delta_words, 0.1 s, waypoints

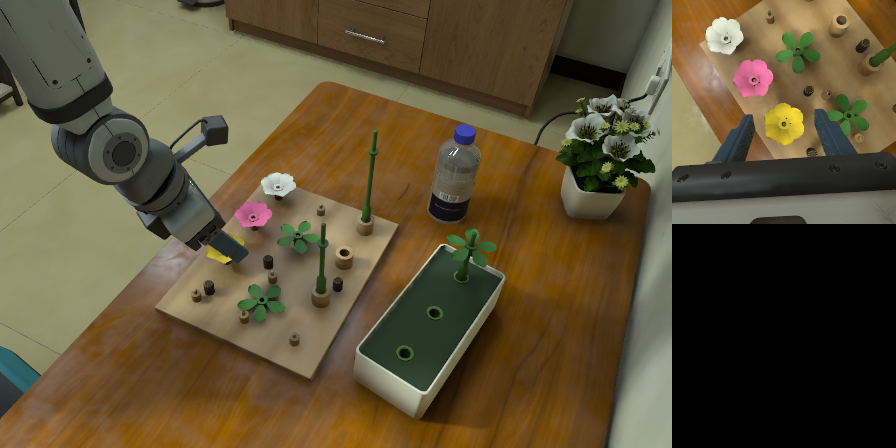R -119 564 522, 41 87 28, 57 0 -82, 66. Camera 631, 3 72 69, 100 -4 0

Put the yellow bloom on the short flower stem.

R left 1 down 25 tipaway 0 close 13
